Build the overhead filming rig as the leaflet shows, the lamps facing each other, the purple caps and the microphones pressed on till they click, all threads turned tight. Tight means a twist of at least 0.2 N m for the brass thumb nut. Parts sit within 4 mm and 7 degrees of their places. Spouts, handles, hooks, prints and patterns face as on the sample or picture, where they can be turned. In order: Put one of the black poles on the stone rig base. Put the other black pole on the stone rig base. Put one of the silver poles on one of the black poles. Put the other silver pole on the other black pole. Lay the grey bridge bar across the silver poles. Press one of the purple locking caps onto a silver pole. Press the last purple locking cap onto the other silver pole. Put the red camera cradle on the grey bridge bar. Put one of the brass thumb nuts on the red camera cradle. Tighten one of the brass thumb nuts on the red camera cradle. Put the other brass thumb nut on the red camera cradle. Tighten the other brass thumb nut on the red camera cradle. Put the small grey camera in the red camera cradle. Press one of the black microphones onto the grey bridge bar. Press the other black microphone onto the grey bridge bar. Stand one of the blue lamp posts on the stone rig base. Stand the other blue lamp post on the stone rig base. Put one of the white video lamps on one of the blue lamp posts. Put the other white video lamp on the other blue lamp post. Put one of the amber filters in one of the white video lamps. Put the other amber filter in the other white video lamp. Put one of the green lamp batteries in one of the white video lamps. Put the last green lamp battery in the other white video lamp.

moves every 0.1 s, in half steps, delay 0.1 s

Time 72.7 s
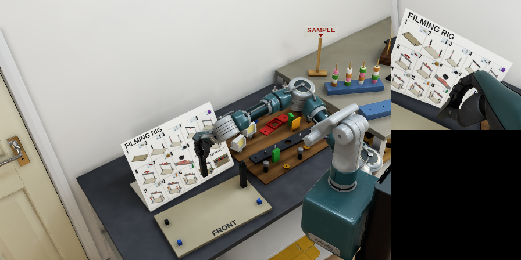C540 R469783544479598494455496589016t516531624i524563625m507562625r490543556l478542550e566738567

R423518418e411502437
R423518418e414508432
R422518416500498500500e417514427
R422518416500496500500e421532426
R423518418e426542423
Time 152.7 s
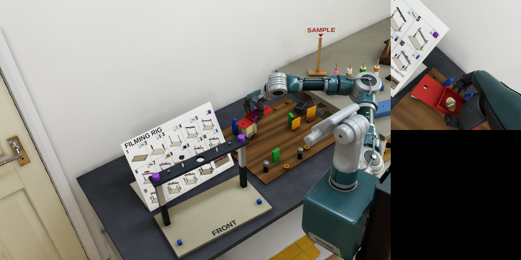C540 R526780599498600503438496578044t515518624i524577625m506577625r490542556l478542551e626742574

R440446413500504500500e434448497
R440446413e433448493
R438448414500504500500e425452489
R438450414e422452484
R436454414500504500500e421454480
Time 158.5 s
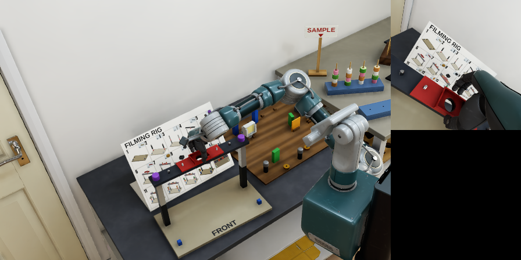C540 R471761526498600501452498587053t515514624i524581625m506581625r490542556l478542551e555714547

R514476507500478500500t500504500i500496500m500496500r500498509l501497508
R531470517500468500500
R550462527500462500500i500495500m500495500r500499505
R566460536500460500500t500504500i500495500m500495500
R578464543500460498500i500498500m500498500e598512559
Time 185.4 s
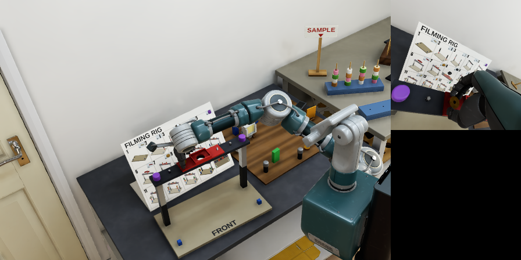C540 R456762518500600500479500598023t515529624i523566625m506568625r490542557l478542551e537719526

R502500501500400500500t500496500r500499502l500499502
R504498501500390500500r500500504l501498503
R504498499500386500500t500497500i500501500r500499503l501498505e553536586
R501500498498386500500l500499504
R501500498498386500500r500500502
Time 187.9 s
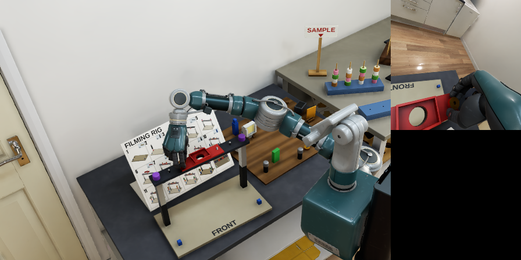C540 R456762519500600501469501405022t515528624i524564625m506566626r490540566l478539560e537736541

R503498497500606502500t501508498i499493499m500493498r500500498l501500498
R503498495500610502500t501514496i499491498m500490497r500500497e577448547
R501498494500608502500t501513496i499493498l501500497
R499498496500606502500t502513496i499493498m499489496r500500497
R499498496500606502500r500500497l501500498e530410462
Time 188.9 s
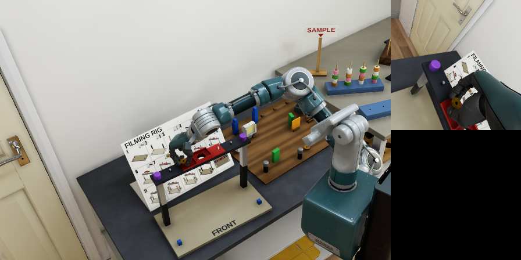C540 R456762518500600499416501554015t516532623i523560625m506565626r491540559l479540554e556706539

R498498499502616500500t500508498m499492497l500501498e414554449
R500500498502604500500t500506498i500498499m499494498r499501498e414572457
R501500498502588500500t500504499i500499500m500496499r499501499e427572460
R503500497502558500500t500502499m500498499e449554469
R503498497502528500500t500501500i499500500m501500500r501499501l500500501
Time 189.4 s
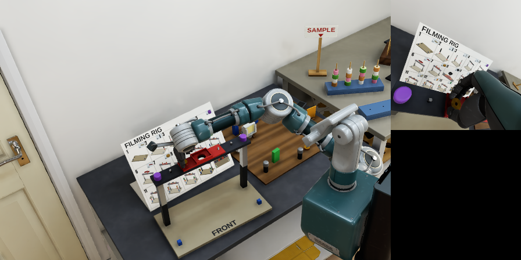C540 R455762518499600499489501599017t515530624i523559625m506565626r490542556l478541552e538717525

R504498499500502500500t500499500i500501500m500501500
R504498499500486500500i500502500m500502500
R504498501500464500500t500498500i500503500m500502500
R504498499500442500500t500497500i500504500m500503500e529502561
R504498501500418500500t500495500i500508500m500504500r500499502l500500502
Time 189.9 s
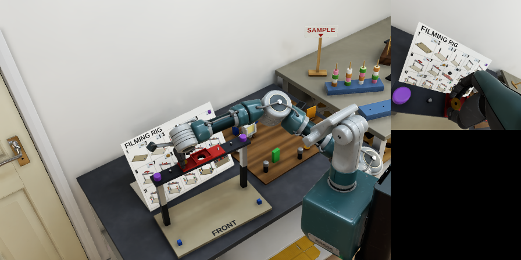C540 R456762518499600500479500598021t515528624i523562625m507567626r491541557l478541552e537719526

R504500499500400500500r499500506
R504500499500390500500r499500505l501498505
R504500499500386500500i500502500r499500503
R502498500500386500500r500500502l500499504
R502498500498386500500r500500502l500500502
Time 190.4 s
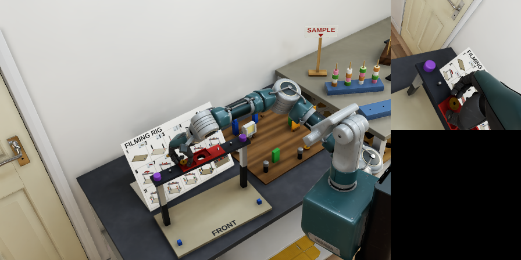C540 R456762518500600500411500545031t515524624i523570625m506571626r490540563l479539557e548724548

R500500500498388500500r500500502e518554543
R500500500498390500500r500500502l500500501
R500498498500390500500
R500500498500390500500
R498500499500390500500e443536460
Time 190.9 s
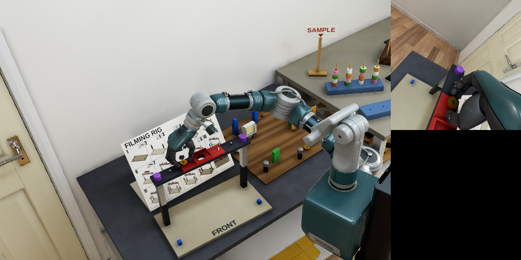C540 R457761519500600501412500453032t515524624i523570625m506571626r490540566l478539559e551738557

R498500499500390500500
R499500496500396500500e428488414
R501502496500412500500e436470404
R501498498502436500500
R502498500502464501500
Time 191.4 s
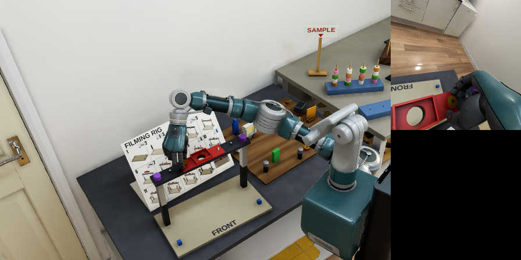C540 R456762519500600500477500403032t515524624i523570625m506571626r490540566l478539560e536740541

hold
R504500501
hold
hold
R505500497m500498499e505494505
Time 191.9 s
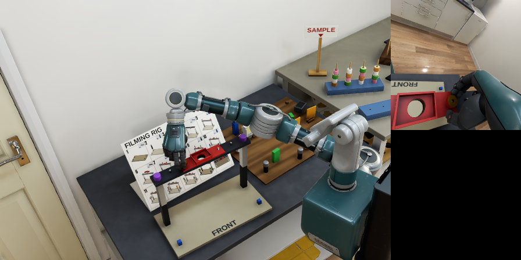C540 R456762519499600501487501401032t515524624i523570625m506571626r490540566l478539560e532738534

R509500496498502500500t500503500i501496500m500494499e512494518
R510500498498508500500e517494527
R508500498498518500500t500503500i500496500m500495500e519498535
R503500497500540498500t500503500i500496500m500499500e537498553
R501502498500562500500m500501500
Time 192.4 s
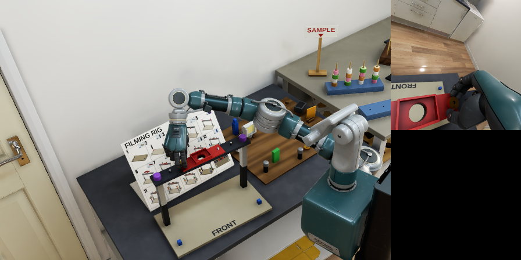C540 R457762519500600500479500402024t515527624i524566625m506566625r490540566l478539560e535737539

R502500500500588500500t500503500
R502500500500604502500t500499500i499500500m499500500
R501498496500610502500t500505499i499497499m500496499r500500499l501500499
R501498494500608502500t501511497i499494498m500493498r500500497l501500497e561430514
R499498494500608502500t501515496i499493498m500490497
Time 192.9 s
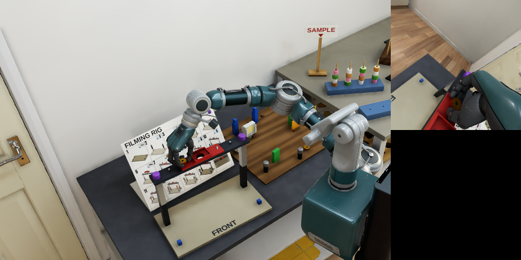C540 R457762519500600500415500447019t515530624i523562625m506567625r490540565l479539559e552731555

R500498498500606502500r500500497
R498500499500608502500i500496499m499488496r500500497l501501497e509408434
R498500499500612502500
R498498499502618500500m499487495r500500497
R498498499502618500500m499486495r500500497l500500498e449468405
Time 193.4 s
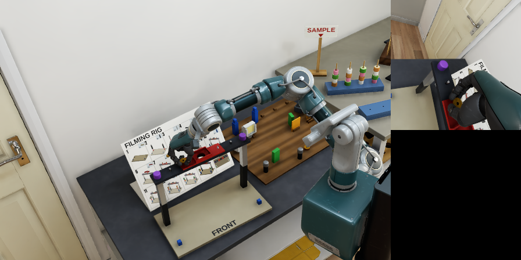C540 R456762517499600499407500536011t517536622i523556623m506567626r490540561l479540555e558710544

R496500501502618500500m499487496l500500498e427514427
R498500500502618501500t498508498m500488496r500501498l500500498e413554447
R500500498502606500500t497505499i500500501m500491497r500501498l500501498e411574455
R501500496502588500500m500493497e424574458
R503500497501558498500t499504499i500501500m500497499r499500500l500501500
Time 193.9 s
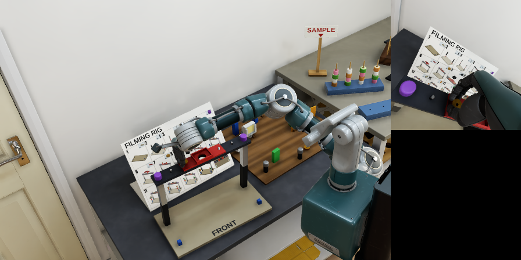C540 R455762518499600500477500597012t517533624i523556624m507565625r490541557l479541552e541713527

R504498499t501501499i500500499m499500500r500499501l500499501
R504498499500502500500t501500499i500501499m499501500l500499501
R504498499500486500500t501499500i500502500m499501500
R504498499500466500500t500499500i500503501m500502500
R504498499500442500500t500497500i500504501m500503500
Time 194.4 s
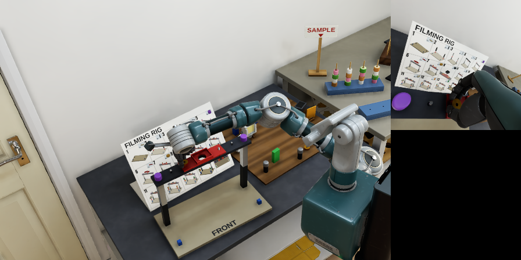C540 R455762518499600500489500599015t518532623i523557623m506567626r491540558l478540552e535719524

R504498499500418500500t498493500i501509501m500504499r500500502l501499503e539516585
R504500501500400500500t498493501i501509501m500502500r500501505
R504500501498390500500t498494501i500508501
R504498501498386500500r500499503l500500502
R504498499500386500500i500503501r499500502
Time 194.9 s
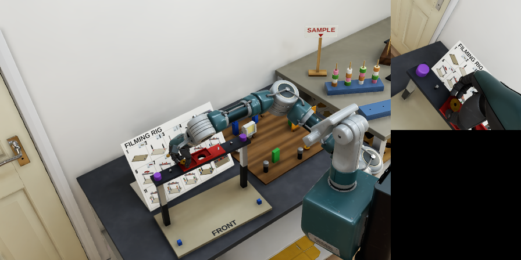C540 R456762518500600500422500562030t516524624i524568625m506570626r491540562l479539555e546722543

R501500498500386500500t499500500r499500502l500500502e531558562
R501500498498388500500t499500500r500500502e518552543
R500500500498390500500r500500502l500500502
R500498500500390500500
R498500499500390500500l500500502
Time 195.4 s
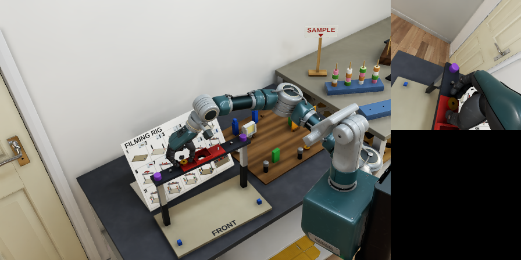C540 R457761519500600500404500471032t515523624i524570626m506570626r490540565l479539558e552735557

R497500497500390500500e448536461
R499500496500392500500
R501500496500398500500e431488418
R501502496500412500500e434470405
R501498498500434500500
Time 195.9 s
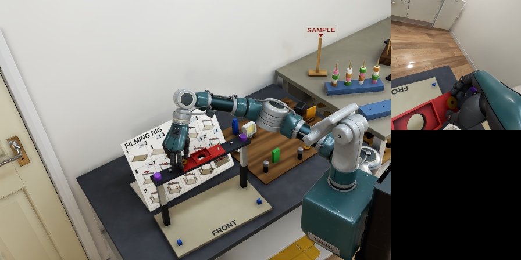C540 R456762519500600500465500407032t515523624i524570626m506570626r490540566l478539560e539742546

R502496500500464502500
hold
R502500501502498500500
hold
hold
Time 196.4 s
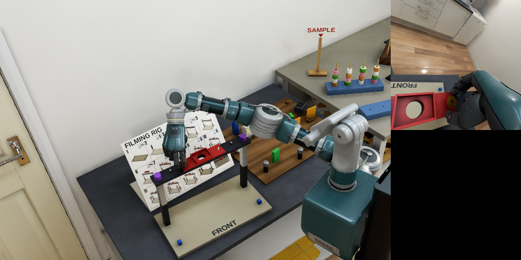C540 R456761519500600500487500401032t515523624i524570626m506570626r490540566l478539560e532738534

R508502498t500501500i500498500m501498500e511494512
R512504499502502501500t500505500i500494500m501494500
R511502502502508501500
R506500499500516500500t500504500i500494500m500495500
R501500498500538500500i500499499m500499499e536496549
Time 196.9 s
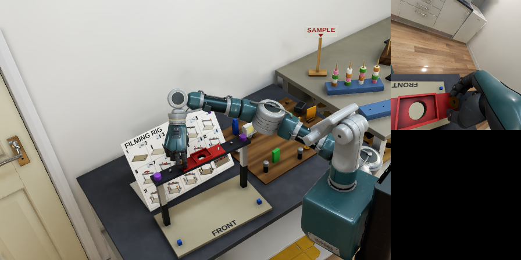C540 R457762519499600501484501401023t515528624i524565626m507565626r490540566l478539560e534737538

R501500496500564500500t500503499i500498499m500497498l501500499
R503500497500590502500t501510497i499495498m499495497r500501498l501501498
R501500498500606502500t501516495i499492498m499491497r500500497l501500497
R501498498499610502500r500500497l501500497
R499498496499608502500t502514496m500490497r500500497l501500497e557432513
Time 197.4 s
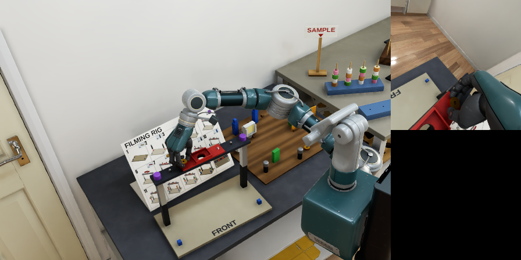C540 R457762519500600501426501433017t515530623i524562625m506564625r490540564l479539557e548734553

R499498494500606502500r500500497
R497498495500606502500r500500497l500500498
R497498495500608502500r500500497l500500498e507408435
R495498497500612500500
R495498497502616500500r500501497l500501498
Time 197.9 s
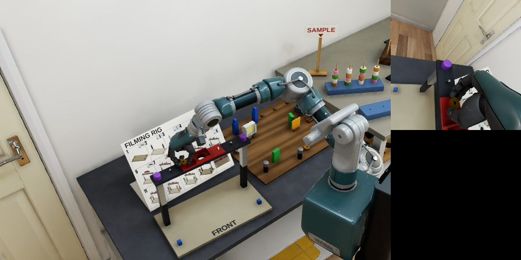C540 R457762518500600499402500518017t515530624i524561625m507564625r490540559l479539554e558714549

R495498495502618500500e449470405
R495498495502616501500e429514426
R495498495502616501500e413556445
R495498497502606500500r499501499l500501499e411576453
R497498497500588500500t502513496m499492496e421574455
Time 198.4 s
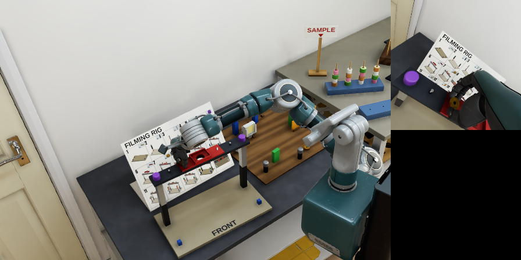C540 R455762518499600499462500592017t515530624i524561625m507564625r490541557l479540552e545710529

R501498496500558498500t501506498i499498499m500496498r500501500e449554467
R503496497500528498500t500499500i500501500m501500500r501499501l500499501
R503496497500502498500m500501500
R504496499502486500500t500499500i500502500m500502500
R504498499500466500500t500498500i500502500m500502500
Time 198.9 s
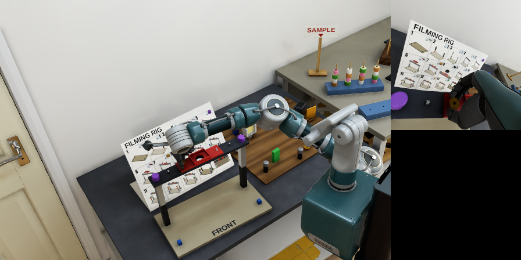C540 R455762518500600499493501600021t515528624i524562625m507565625r491540557l478540552e534721523

R504498499500442500500t500497500i500503500m500503500
R504500501500418500500t500496500i500505500m500504500r499500503l501499502
R504500501500400500500i500505501r499499504l501498503
R506500499498390500500i500504501l501499505
R506498499498386500500r500500505
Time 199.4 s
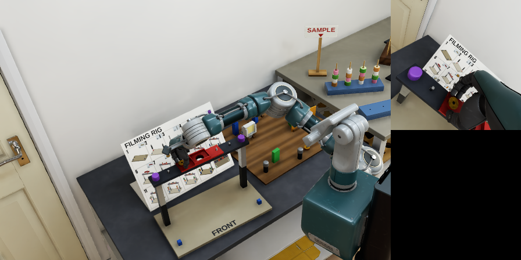C540 R455762518500600500435500576030t515524624i524569625m507570625r490540561l479539555e543720538

R504498499500386500500i500501500
R502500500500386500500r500501503l500500502e529558563
R501500498500388500500r500500502
R502500500498390500500l500500502
R500500500498392500500r500500501
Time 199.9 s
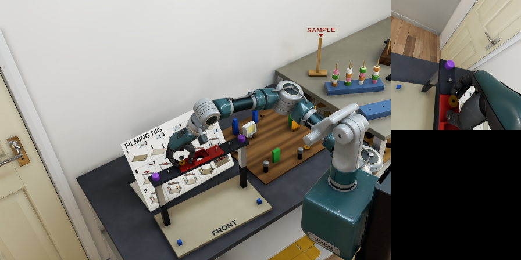C540 R456761518500600501401500489031t515524624i524570626m507570625r490540565l479539559e552732556

R498500500500392500500t500500501
R499500496500390500500
R501500496500390500500
R501502496500396500500e433486417
R501500498500412500500e438460406
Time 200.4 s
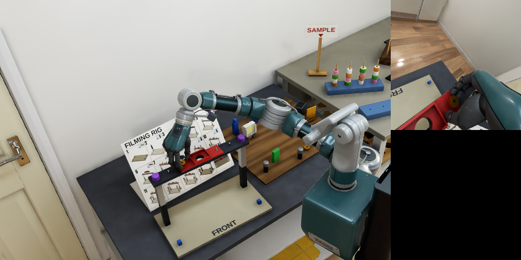C540 R456762519500600500450500413031t515524625i524570626m507570625r490540566l479539560e542744550

R501496498502434501500
R501496498502464501500
hold
hold
hold
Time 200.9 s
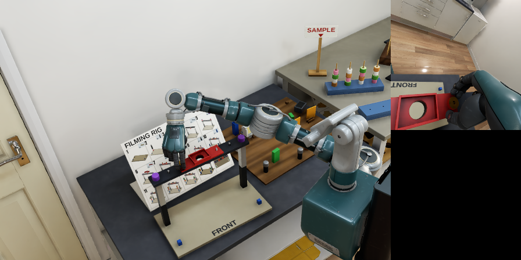C540 R456762519499600501487501401031t515524625i524570626m507570625r490540566l479539560e532738534

R504502499t500502500i500498500m500499500e497494497
R502502500500502498500t500506500i500494500m500495500e503492493
R502500500500508500500e504494509
R501500498500516500500t500503500i500497500m500499500e517498527
R504502499500538500500t501506498i499497499m499497499r500500499l500500499
